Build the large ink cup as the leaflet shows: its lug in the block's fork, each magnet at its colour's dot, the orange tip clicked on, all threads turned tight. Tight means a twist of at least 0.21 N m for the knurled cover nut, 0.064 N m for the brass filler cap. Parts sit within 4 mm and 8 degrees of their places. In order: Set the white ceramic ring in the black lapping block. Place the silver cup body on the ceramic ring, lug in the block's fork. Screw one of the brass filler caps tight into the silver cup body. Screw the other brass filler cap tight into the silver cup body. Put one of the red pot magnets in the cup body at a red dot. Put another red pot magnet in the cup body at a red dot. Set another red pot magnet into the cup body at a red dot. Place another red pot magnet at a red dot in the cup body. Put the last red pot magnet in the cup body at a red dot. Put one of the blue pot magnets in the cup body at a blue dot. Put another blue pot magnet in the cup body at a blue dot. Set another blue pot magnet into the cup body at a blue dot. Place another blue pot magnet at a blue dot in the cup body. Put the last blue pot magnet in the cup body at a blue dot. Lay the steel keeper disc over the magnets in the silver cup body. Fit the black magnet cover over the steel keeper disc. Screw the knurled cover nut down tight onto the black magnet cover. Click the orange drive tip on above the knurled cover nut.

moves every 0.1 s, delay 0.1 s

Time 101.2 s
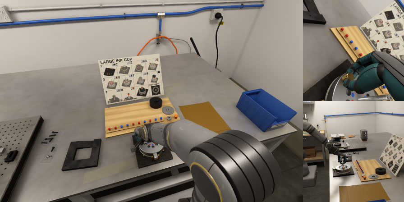C541 R486646351500600500457500590012t513528604i520552605m506552605e527548275

R501500500500519500500t501512496m499492497
R501500500500519500500i499491498
R501500500500519500500i499491497
R501500500500519500500
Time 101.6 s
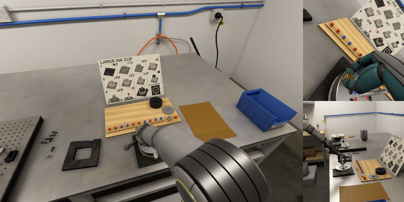C541 R486646351500600500475500597012t513528604i520552605m505551605e520549271

R501500500500530500500
R501499500500544499500t501511497i498493498m500494497
R501500500500556499500t501510497
R500501500500562500500
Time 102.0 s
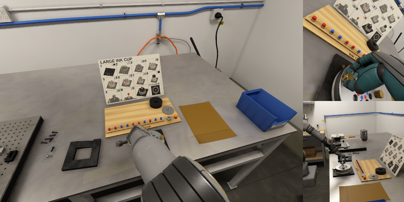C541 R486646351500600500512500599011t513527604i520552605m505551605e508552265

R500501500500563500500t500510497m500495498
R500501500499563500500m500496498e452534516
R500500500499562500500t500510497i499494498
R500500501499563500500
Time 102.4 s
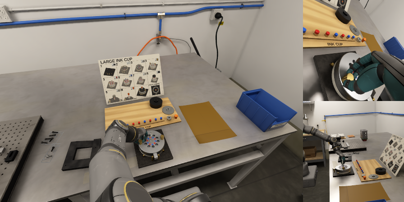C541 R486646351500600501577500564012t513527604i520552605m505551605e488564265

R500500501500563500500
R501500501500563500500m500495498e481530545
R501501501499562500500e492523549
R501500501499562501500t501509497
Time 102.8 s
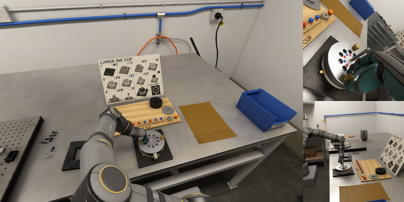C541 R486646351500600501600500492012t513527604i520552605m505551605e477576278

R501500501499547501500t500504499i499497499m500498499e503511537
R501500501500527500500t500499500i500501500m500501500
hold
Rt500498500i500502500m500502500
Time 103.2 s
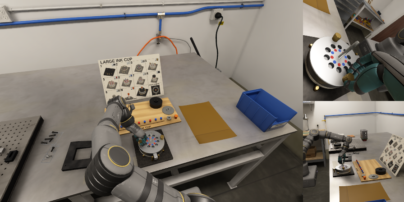C541 R486646351500600500579500439012t512527604i520552605m505551605e476581291

R501499501500500501500t500498500i500502500m500502500
Rt500496500i500504500m500504500
Ri500504500m500505500
Rt501497500
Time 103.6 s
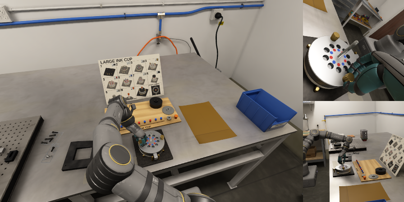C541 R486646352500600500576500436019t512524604i520555605m505554605e477581291

R501500500500499500500
R501500500500486500500
R501500500500468500500
R501499499500453500500e501484466
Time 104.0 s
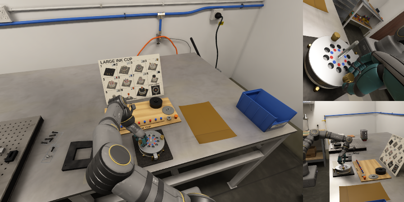C541 R486646352500600500577500436025t513521604i520558606m505558605e476581291

R501499499500446500500
R501499499500444500500
R501499499500444499500e518472460
R502499499501444499500
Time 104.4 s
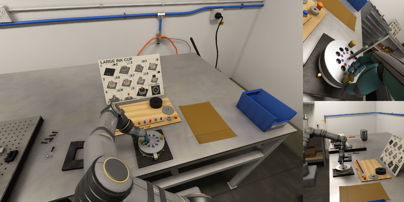C541 R486646351499600500600501494025t513521604i520558606m505558605e478575278

R502500499501443500500t500501500i500498500m500499500
R502500499500443500500t500505500i500494500m500495500
R501500500500444500500
R501501500500458500500i500495500m500495500e534476491
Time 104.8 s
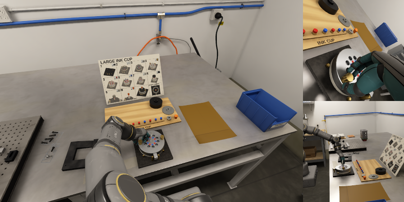C541 R486646351500600500586500551024t513521604i520557606m505558605e488564266

R501501500500476500500t500503500i500499500m500496500
Rt500503499i499496499m500499499
R500500500t501509497i498493498m500497498
hold
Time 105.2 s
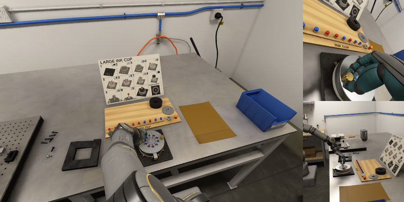C541 R486646351500600500553500585014t513526604i521554606m505552605e496558264

Ri499492498m500497499
Rt501509497i499491497m500497499
Rt501510497
Rt501511497i498490497m500496499
R501500500500501500500
R500500500500512500500
R500500500500528500500
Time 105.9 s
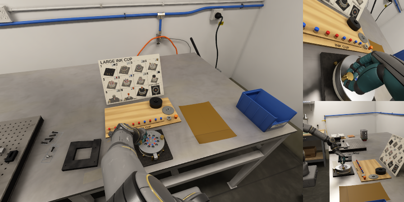C541 R486646351500600500554500584011t513528604i520553606m505550604e496558264

R499500500500541500500
R499500500500547500500
R499500501500548500500t501513496i498489497m500496498e470527523
R499500501499548500500t502514495i498489496m500495497
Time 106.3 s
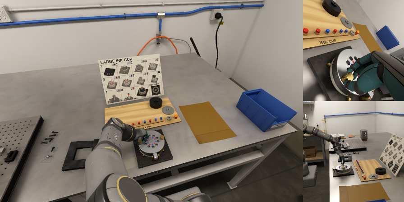C541 R486646351500600500587500549011t512527604i520553606m505550604e487565266

R499500501499547501500
R499500501500546501500m500495498
R499500501500544500500t503514495
R499500502500544500500t504514495m499494497e492518534
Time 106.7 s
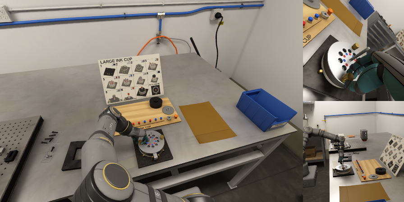C541 R486646351500600500600500494011t511528603i520552606m505551604e478574276

R499500502499543500500t505512496i498490497m499494497
R499500502499543501500t507511497
R500499502500533501500t508513496i498489497m500494498
Rt508514496i498488496
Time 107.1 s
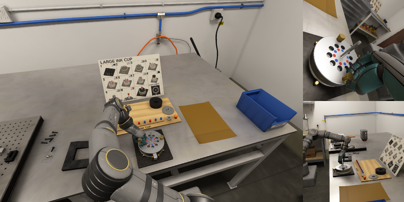C541 R485646351500600500583500445009t509529603i521552606m505550604e476580288

R500500501500507500500t509513496i498489496
R501500501t509511497i497490497m500495498
Rt509508497i497491497m500497498
Rt509505498i497493497m500498499
R501500502500507501500t509504499i497493498m500499500
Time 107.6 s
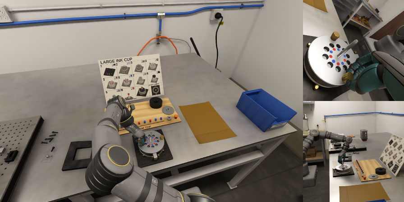C541 R485646351501600500577500436009t509530603i522552606m505549604e476582291

R500499502500516501500t509505499i497492498m500499500
R500499502500517500500t509511497i497489497m500497499
R500500501500511500500t506513496i498488496m500495498
R500500501t503512496
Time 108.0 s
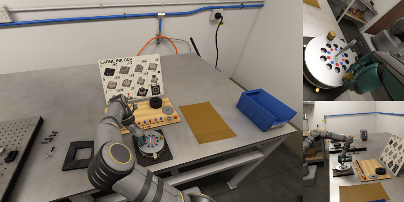C541 R485646352500600500568500427012t515528604i520553606m505550604e476583293

Rt503511497i498489496
Rt503510497m500495498
Rm500496498
R500500501500507500500t502509497i498490497
R500500501500516500500
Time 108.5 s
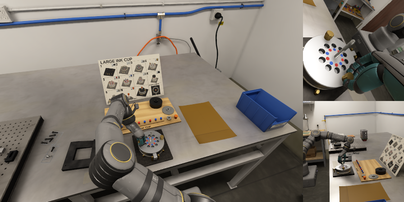C541 R485646352500600500565500424011t515528604i521553606m505551604e476583294

R500500501500517500500
R500500501500511500500
R500500501
hold
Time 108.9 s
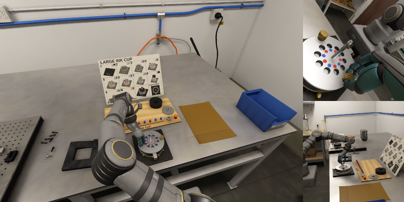C541 R485646352500600500552500415011t513528604i521552606m505551604e477584297

Rt505510497m500494498
Rt504509497i498491497m500495498
Rt502504499i499496499m500498499
Rt500499500i500501500m499500500
Rt500499500m500501500
Rt500498500i500502500m500502500
Rt500498500i499502500m500502500
Rt500496500i499503500m500504500
R501500500500487501500t500496500i499505499m500505500e500495494
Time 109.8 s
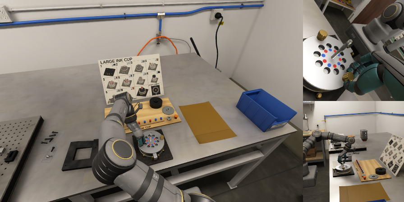C541 R485646352500600500551500414017t512525604i521556606m505554605e477584297

R501500500500469501500t500496500i499503499m500503500
R501499499500455500500i499501499
R501499499500448499500e496486465
R501499499500446499500
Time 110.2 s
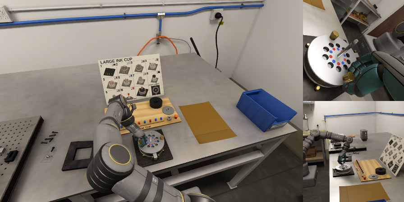C541 R485646352499600500579500438024t512521604i520559605m505558605e476582292

R502500499500446500500
R502499499500459500500
R502499499500476500500
hold
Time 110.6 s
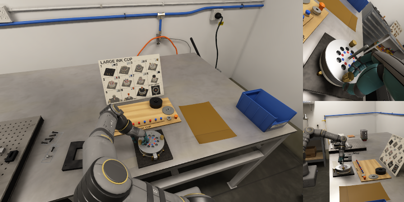C541 R485646351499600500599501488024t512521604i520558605m505558605e477576279

R501500501
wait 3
R501500501
R501500502t500501501i500498501m501498501
Rt500504501i500496501m501496501
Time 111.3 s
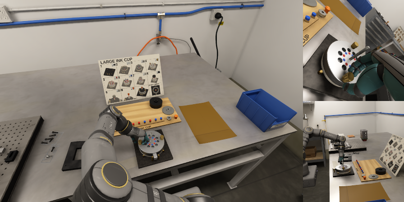C541 R485646351500600500600500496024t512521604i520558605m505558605e477575277

Ri500495500m500496500
Rt500505500i500494500m500495500
Rt501503499i500497499m500498499
R501499501t501508497i499495498m500496498
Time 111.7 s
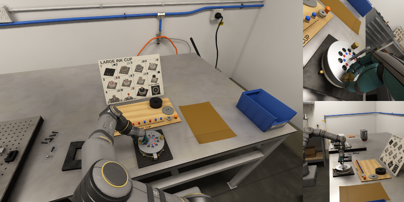C541 R485647352500600500600500496017t512525605i520554606m505554606e477576278

Rt502514495i499492497m499493497
Rt502517494i499490497m499491497
Rm499492496
Rt502517494i498490497m500491496
R501499501500502500500i498490497
R501499501500510500500m500492497
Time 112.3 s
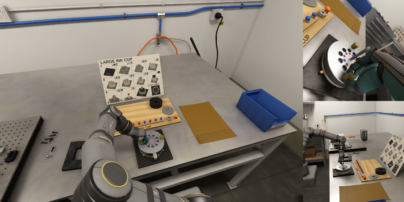C541 R485647352500600500600500496011t513528604i520552605m505551604e477576278

R501499501500520500500e498507516
R501499501500527500500
R501499501500530500500
R501499501500530500500t503515495i498492497m500493497
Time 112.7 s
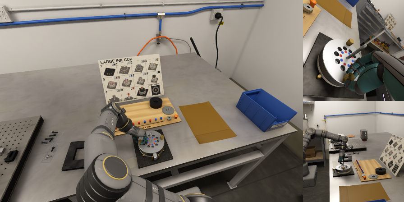C541 R485646352500600500597500477011t511528604i521552605m505551605e476578282

R500499501500528500500t505514495
R500499501500520500500t506512496i498494498m500493497
R500499500t508511497
hold
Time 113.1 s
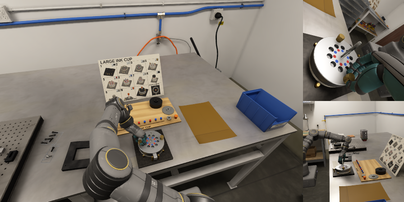C541 R485646352500600500584500445011t508529603i521551605m505553605e476581289

Rt509511497
hold
Rt507508498i499495499m500494498
Rt502503499i499498499m500498499
Rt499500500i500500499m500501500
Rt499499500i500500499m500502500
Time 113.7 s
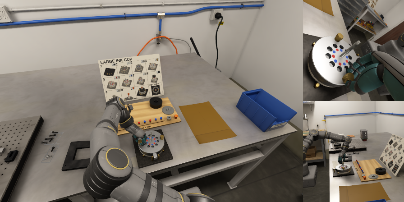C541 R485646352500600500583500444012t509528604i521553605m505552605e476582289

Rt500498500i500501500m500503500
Rt500497500i500502500m500503500
Rt501494500i499505500m500506500
Rt503495500m500504500
Rt504496501m500502500
